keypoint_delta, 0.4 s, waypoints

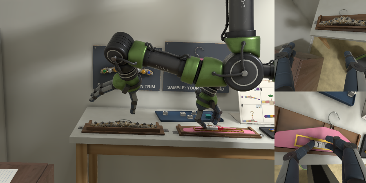R 316 374 1212, 24 91 34, 88 -35 32, 28, tips 0 -23 145, 12 22 146, -12 23 146. L -72 253 1002, -39 76 51, 92 36 17, 126, tips 0 75 145, 12 -74 147, -12 -74 147. Base. Camera 422, 1 20 98, 100 -4 0

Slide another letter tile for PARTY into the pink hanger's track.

R478468536509492521500490518t500500500i500500500m500500500 L500500500 B500500500
